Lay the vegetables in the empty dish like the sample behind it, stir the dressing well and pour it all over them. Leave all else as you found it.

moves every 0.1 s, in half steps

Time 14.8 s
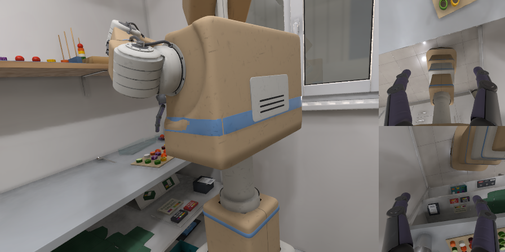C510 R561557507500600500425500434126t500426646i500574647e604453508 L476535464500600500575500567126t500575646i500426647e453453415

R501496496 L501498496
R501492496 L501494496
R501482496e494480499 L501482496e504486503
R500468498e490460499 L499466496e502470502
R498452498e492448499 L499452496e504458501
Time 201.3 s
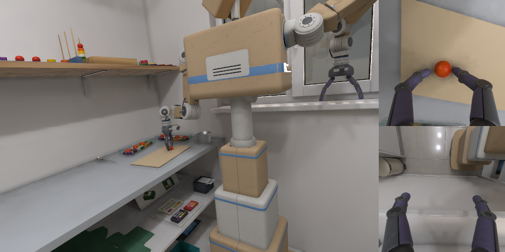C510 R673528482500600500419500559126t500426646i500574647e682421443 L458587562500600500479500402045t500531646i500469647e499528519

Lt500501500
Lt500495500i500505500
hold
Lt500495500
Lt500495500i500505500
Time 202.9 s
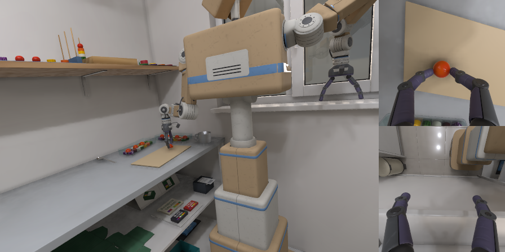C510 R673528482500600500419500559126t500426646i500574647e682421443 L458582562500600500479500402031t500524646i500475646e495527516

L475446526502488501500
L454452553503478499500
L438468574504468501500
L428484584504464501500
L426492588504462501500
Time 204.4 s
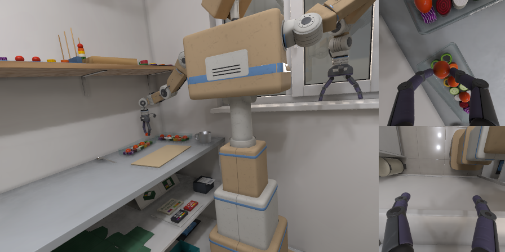C510 R672528483500600500419500559126t500426646i500574647e682421443 L411571619495600508561509421031t500523646i500476646e466497580

L489496512
hold
hold
hold
L501496496502500501500
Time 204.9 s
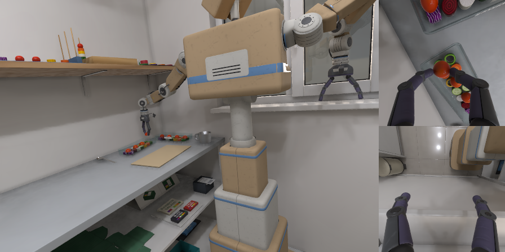C510 R672528483500600500419500559126t500426646i500574647e682421443 L410571620494599508561510421031t500523646i500476646e464495581

hold
L499502494
L497512493
L496528492
L497546491499500502500
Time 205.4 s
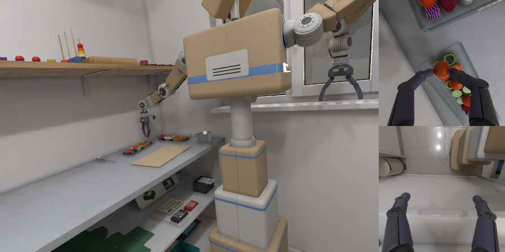C510 R672528483500600500419500559126t500426646i500574647e682421443 L409576619494599508561510422031t500523646i500476646e464495580

L497548493
L498540496t500497500i500507498
L501522498
L502508497
hold
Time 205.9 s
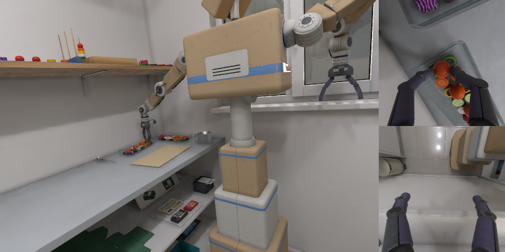C510 R672528482500600500419500559126t500426646i500574647e682421443 L409583619493599508561510422031t500524646i500476646e459492578

hold
L501500498501500498500
hold
hold
hold
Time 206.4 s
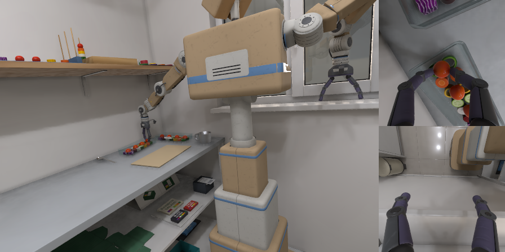C510 R672528483500600500419500559126t500426646i500574647e682421443 L409583619494599508561510422031t500524646i500476646e458492577

L499496497
hold
hold
L501498498
Li500505499
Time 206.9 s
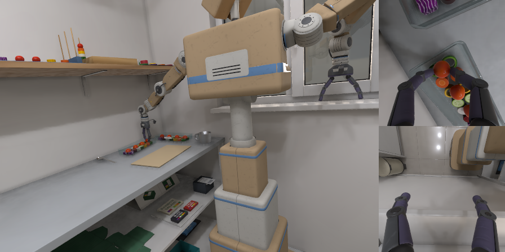C510 R672528483500600500419500559126t500426646i500574647e682421443 L409583619494599508561510422031t500524646i500476646e458492577

Lt500498500i500502500
Lt500501500i500499500e507510497
Lt500503500i500498500
Lt500504500i500497500
hold
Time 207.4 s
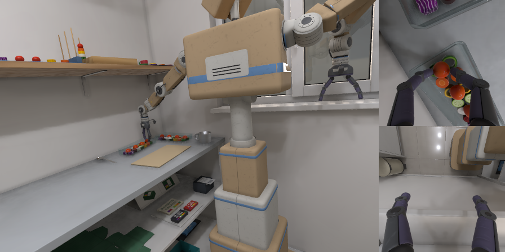C510 R672528483500600500419500559126t500426646i500574647e682421443 L409583619494599508561510422036t500526646i500473647e459493577

L501498496i500500499
hold
Lt500502500i500501500
L499496497
L501492498t500502500e513516499
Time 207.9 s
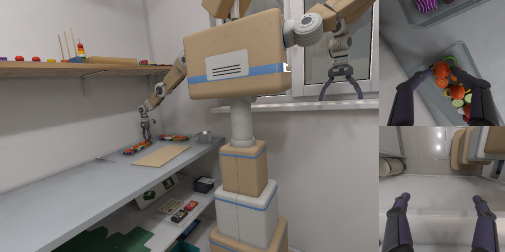C510 R672528483500600500419500559126t500426646i500574647e682421443 L409583619494599508561510422037t500528646i500474646e459493577

L499482497t500502501
L499470497t500501500i500499500
L499452497
L502438497t500499499
L502438497t500499500
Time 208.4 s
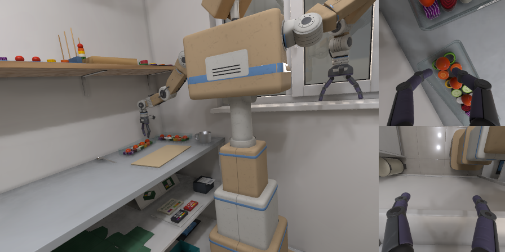C510 R672528483500600500419500559126t500426646i500574647e682421443 L409573619494599509561511422039t500528646i500473646e465500577

L501450498
L501470498
L501486498
hold
L499496497
hold
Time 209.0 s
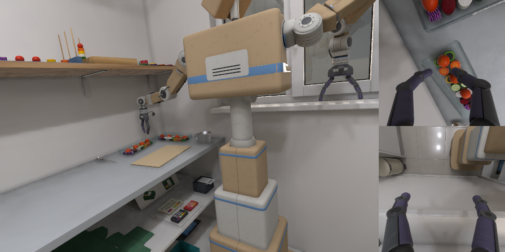C510 R672528483500600500419500559126t500426646i500574647e682421443 L409568619494599508561510422038t500528646i500473646e466500576

hold
L501496496
L502494494
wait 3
Lt500501500i500499500
Lt500509503i500491503
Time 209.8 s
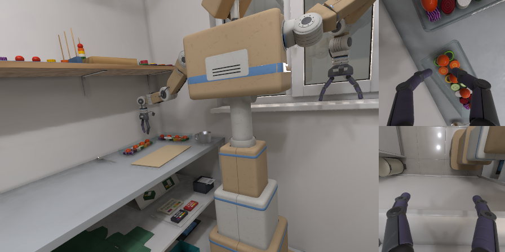C510 R672528483500600500419500559126t500426646i500574647e682421443 L409568618494599508561510422040t500529646i500472646e466501576

Lt500523504i500475504
Lt500536501i500464501
Lt500537496i500464497
Lt500523496i500476496
hold
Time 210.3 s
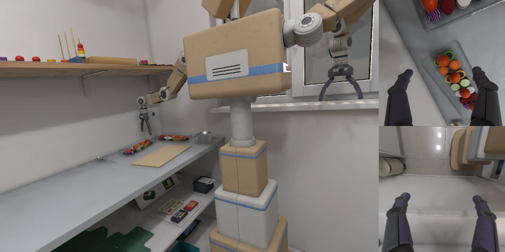C510 R672528483500600500419500559126t500426646i500574647e682421443 L409568618494599508561510422126t500574646i500428647e466501576

hold
hold
B499500500
B492500500
B480500501
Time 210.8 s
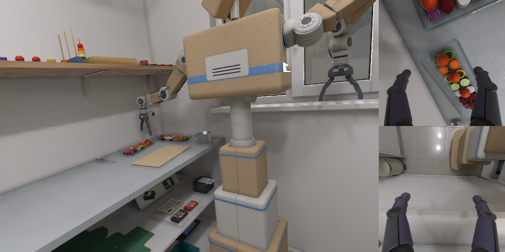C510 R672528482500600500419500559126t500426646i500574647e681421442 L409568617494599508561510422126t500575646i500426647e465501575

B466500501
B455500501
B445500501
B438499502
B435499502
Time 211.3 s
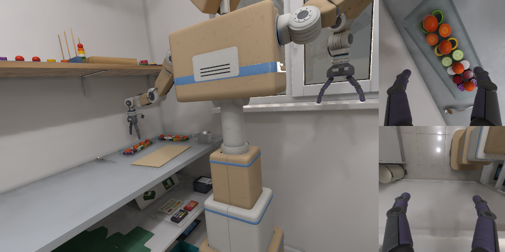C510 R656527460500600500419500558126t500426646i500574647e667421422 L392568594494599508562510422126t500575646i500426647e451501555

B433500502
B433500501
B437500501
B445500501
B455500501
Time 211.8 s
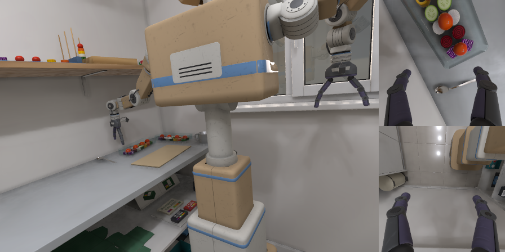C510 R637527434500600500418500558126t500426646i500574647e649421397 L373568567494599508562510422126t500575646i500426647e432501528

B465499501
B477499501
hold
hold
hold
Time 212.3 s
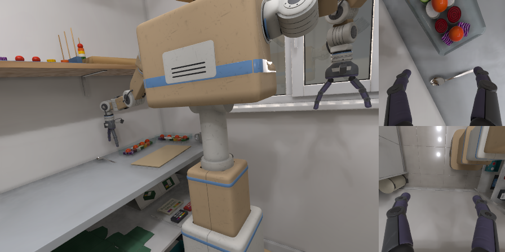C510 R633528428500600500418500558126t500426646i500574647e643421389 L369568561494599508562510422126t500575646i500426647e426501519

hold
hold
hold
hold
hold
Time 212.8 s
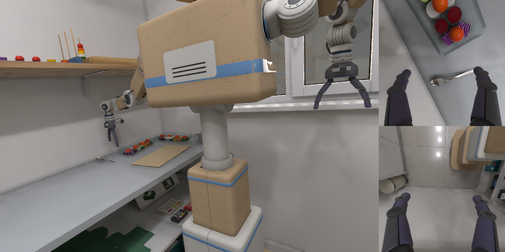C510 R633527428500600500418500558126t500426646i500574647e643421388 L369568561494599508562510422126t500575646i500426647e425501519

hold
hold
hold
L501500488499512502500t500488500i500512500
L502506477498528503500
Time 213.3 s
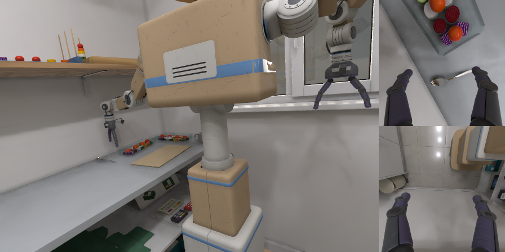C510 R633528428500600500418500558126t500426646i500574647e643421388 L369568560493599508558510419117t500567647i500434647e426502518

L504514463495546504500t500490499i500511499
L505520455495562504500t500493499i500510499
L505524450494570505500t500494500i500511500
L504522449494570505500t500494500i500512500
L504522449494570505500t500494500i500513498
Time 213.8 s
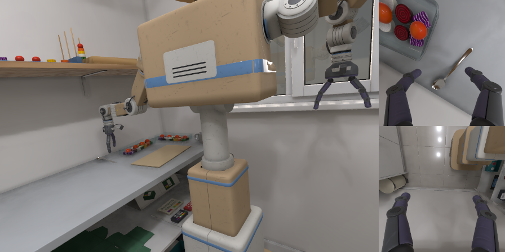C510 R633528428500600500418500558126t500426646i500574647e643421388 L370574548493600506504507400088t500555646i500451646e429511508

L504524449494570505500t500493500i500512493
L505524450492570504500t500492500i500513487
L504522452493566503500t500492499i500512487
L503516461496554502500t500492496i500511491
L501510474498536503500t500492492i500510496
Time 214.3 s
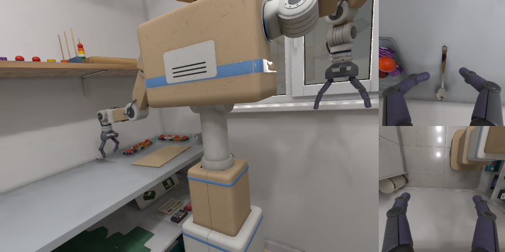C510 R633528428500600500418500558126t500426646i500574647e643421389 L371580537493600505450501413055t500543643i500471631e432518499

L500504486499520502500t500491489i500509499
Lt500488488i500505499
L501498496500502500500t500490492i500505500
Lt500493496i500504500
Lt500495499
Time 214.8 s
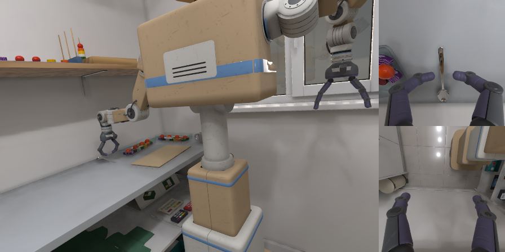C510 R633528428500600500418500558126t500426646i500574647e643421389 L371581536493600505445500416031t500528630i500480631e432519497

Lt500495500
hold
Lt500495499i500504498
L500498500t500496500i500500501
Lt500498499i500504498
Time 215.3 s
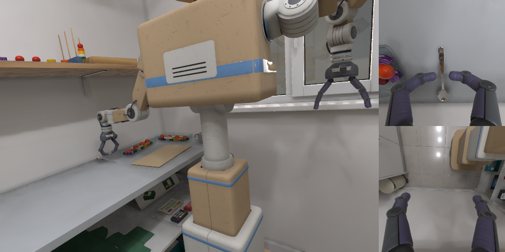C510 R633528428500600500418500558126t500426646i500574647e643421389 L371581536493600505445500416022t500521630i500482630e432519497

Lt500495498i500509496
Lt500499500i500498500
Lt500500501
hold
L501504498
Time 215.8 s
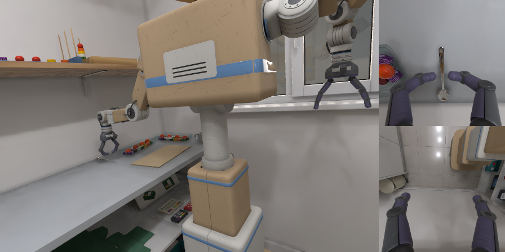C510 R633528428500600500418500558126t500426646i500574647e643421389 L371581536493600505445500416021t500519630i500481630e432519498

L501518498i500499501
L500532500
L498542499500498500500
L500544500
L501538498
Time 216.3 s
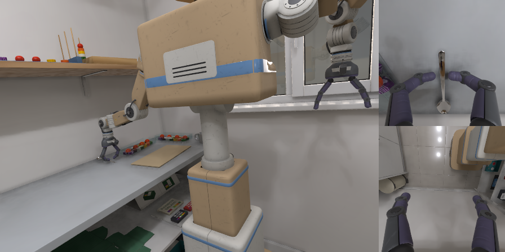C510 R633528428500600500418500558126t500426646i500574647e643421389 L371591537493600504446500416022t500520630i500481631e431517499

L501526498
hold
hold
L500498497
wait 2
Lt500495500i500505500
hold
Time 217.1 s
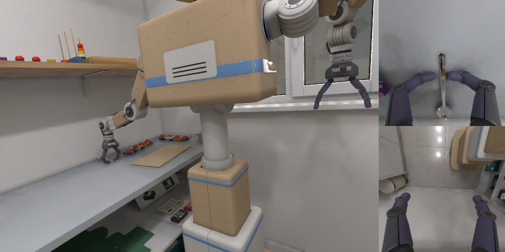C510 R633528428500600500418500558126t500426646i500574647e643421389 L371594537493600505446500416020t500518630i500482630e430517499

Lt500496500i500505500
Lt500497500i500505500
Li500505500
Lt500497500i500505500
Lt500497500i500505500
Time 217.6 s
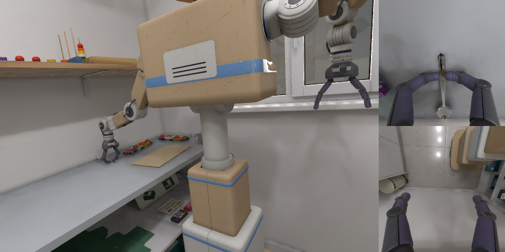C510 R633528428500600500418500558126t500426646i500574647e643421389 L371594537493600505446500416007t500513630i500489631e430517499

Lt500500499i500502499
Lt500499498i500504497
hold
Lt500496499i500505498
hold
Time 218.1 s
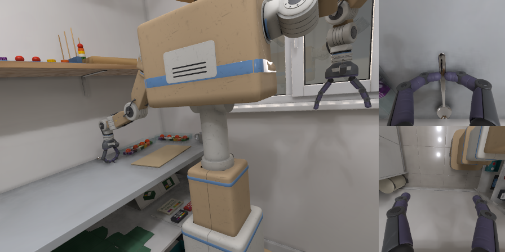C510 R633528428500600500418500558126t500426646i500574647e643421389 L371593537493600505446500416005t500512629i500491630e430517499

hold
Lt500498499
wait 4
L501496498
L501490498
L500486497
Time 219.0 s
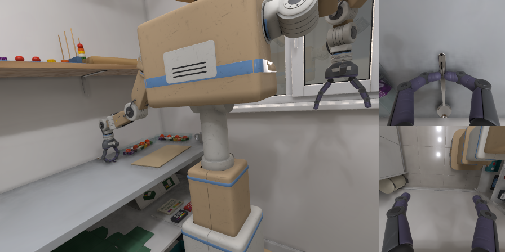C510 R633528428500600500418500558126t500426646i500574647e643421389 L371592537493600505446500416004t500512629i500491630e431517499

L500480497
L500470497t500497499i500504498
L498456499
L498442499
L501436498
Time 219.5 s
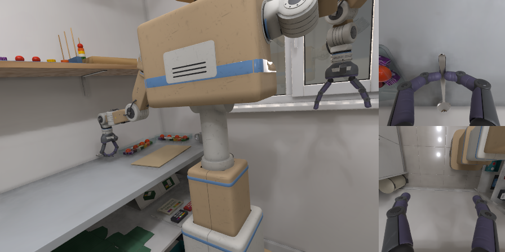C510 R633528428500600500418500558126t500426646i500574647e643421389 L371582537493600505446500416004t500512630i500491630e432518498

L501442498
L500456497
L500472497
L500488497
hold
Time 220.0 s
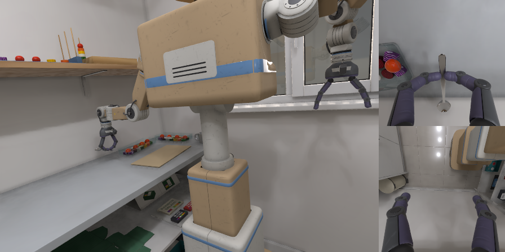C510 R633528428500600500418500558126t500426646i500574647e643421389 L371575537493600505446500416004t500512630i500491630e432518497

hold
hold
hold
Le493498495
hold
L500496497e486494495
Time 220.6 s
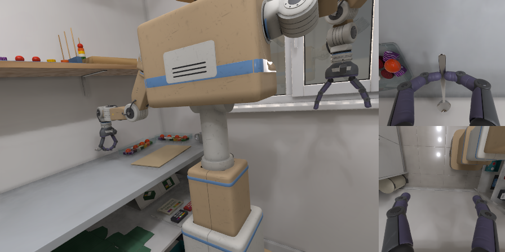C510 R633528428500600500418500558126t500426646i500574647e643421389 L371575537493600504446500416004t500512630i500491630e431518497

Le481490496
Le478488497
Le477486498
Le473484496
L503496500e473482496
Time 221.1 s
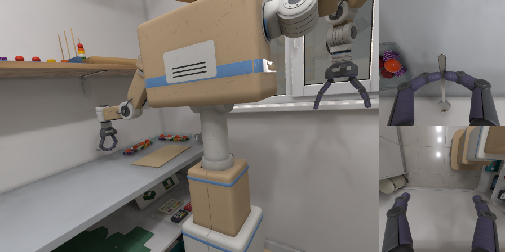C510 R633528428500600500418500558126t500426646i500574647e643421389 L371575537492600504446500416004t500512630i500491630e426515496

L517492514506494499500e497496505
L536484535512484501500
L564476562519472501500
L582470582523464502500
L595468591526462498500
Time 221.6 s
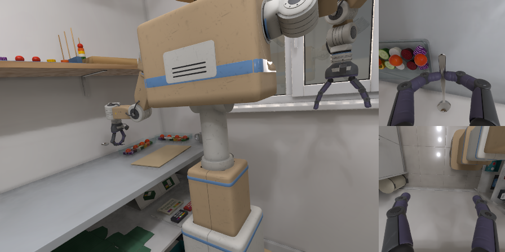C510 R633528428500600500418500558126t500426646i500574647e643421389 L385570552489598516465511407004t500512630i500491630e435519501

L604466589527460497500
L605466583529460493500
L606468579531462490500
L612468578531464487500
L613468572529464483500
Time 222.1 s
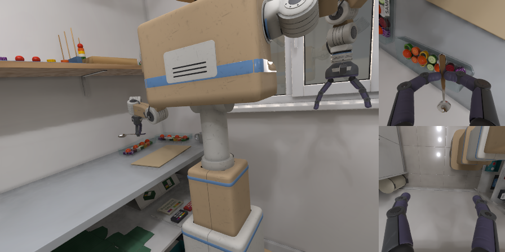C510 R633528428500600500418500558126t500426646i500574647e643421389 L413562574487593536500536407004t500512630i500491630e455524503

L617468567529464479500
L619468563530466477500
L619468556530468475500
L620468552529468472500
L623468547527470468500
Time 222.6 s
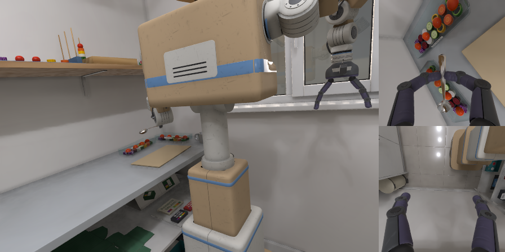C510 R634528428500600500418500558126t500426646i500574647e643421388 L445554590493583555537554424004t500512630i500491630e463527497

L623470540527472465500
L626470536525474461500
L631470533524474458500
L630468527521474456500e502500504
L630470520520476453500e515500506
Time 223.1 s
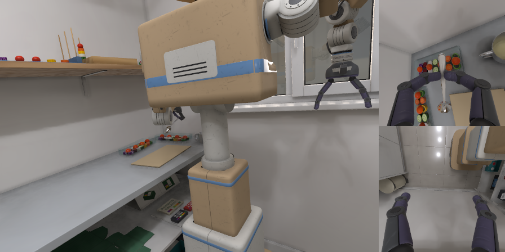C510 R634528428500600500418500558126t500426646i500574647e643421388 L479546599505571571572547448004t500512630i500491630e463527495

L628470516518480449500e541500504
L631468511518480447500e559498500
L630466505513482446500e567494495
L629466500512484445500e577492488
L604472497509488452500e569492485
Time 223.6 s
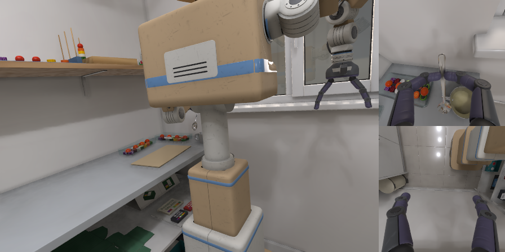C510 R634528428500600500418500558126t500426646i500574647e643421388 L513538602523554581593511466004t500512630i500491630e477526494

L576480497505492465500
L539488496504496481500
L514494498501500491500
hold
hold
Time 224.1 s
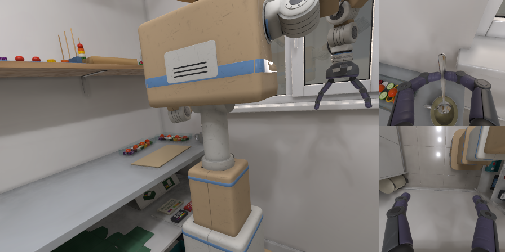C510 R634528428500600500418500558126t500426646i500574647e643421388 L521536602527550582595500469004t500512630i500491630e485525492

hold
L498498499
hold
L497504500
L497520505
L497538508
L497550505
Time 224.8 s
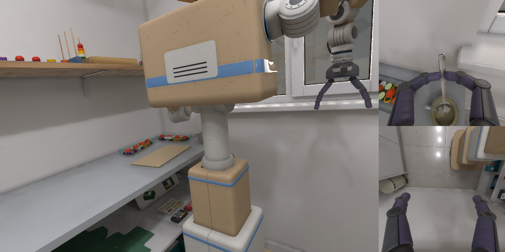C510 R634528428500600500418500558126t500426646i500574647e643421388 L522540603527550582595500468004t500512630i500491630e484525492

L497558500
L497562498
L497560498
L497548498
L493534503
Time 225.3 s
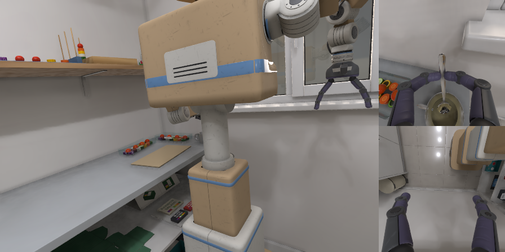C510 R634528428500600500418500558126t500426646i500574647e643421388 L522555603527550582595500468004t500512630i500491630e483526490

L485516511
L478502507
L473498486
L483498469
L506498463
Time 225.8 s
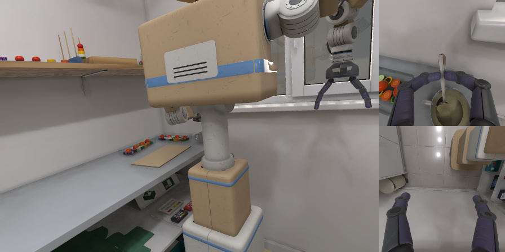C510 R634528428500600500418500558126t500426646i500574647e643421388 L517558601527550582595500468004t500512630i500491630e481527488

L530496475
L541498497
L536498522
L519498543
L497496547
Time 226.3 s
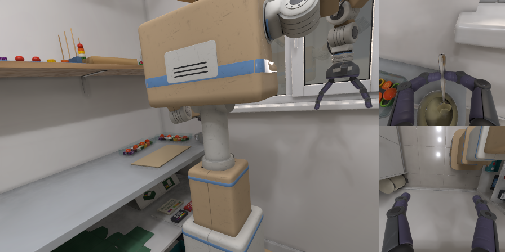C510 R634528428500600500418500558126t500426646i500574647e643421388 L526558603527550582595500468004t500512630i500491630e486525491

L475496536e486494537
L460498516e475502514
L454496490e472510491
L464496468t500496498i500504499e478514468
L482498453e488512458
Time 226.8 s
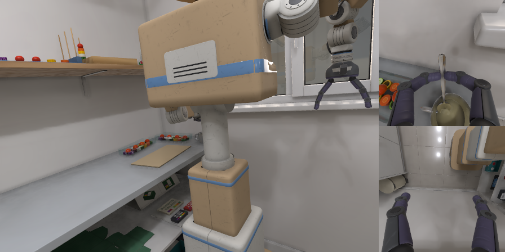C510 R634528428500600500418500558126t500426646i500574647e643421388 L518558605527550582595500468004t500512630i500491630e481527491

L505498455e502506462
L527498468e516500477
L538498490
L537498516
L526496535
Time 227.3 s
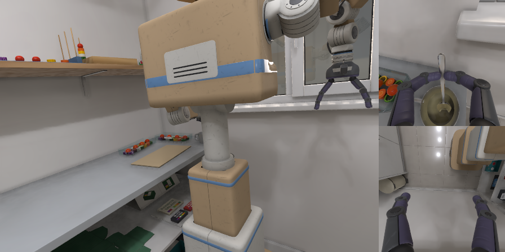C510 R634528428500600500418500558126t500426646i500574647e643421388 L524558600527550582595500468004t500511630i500491631e484526488

L504498547
L481498541i500505497
L464496524
L457496499
L459496474
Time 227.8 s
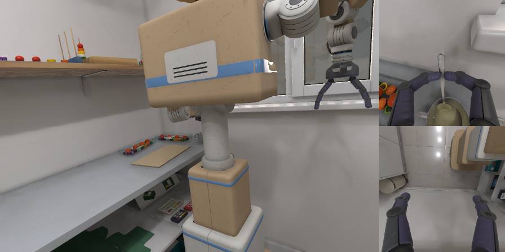C510 R634528428500600500418500558126t500426646i500574647e643421388 L520558607527550582595500469004t500511630i500491631e483525494

L474498457
L497498452
L519498462
L536498484
L539498507
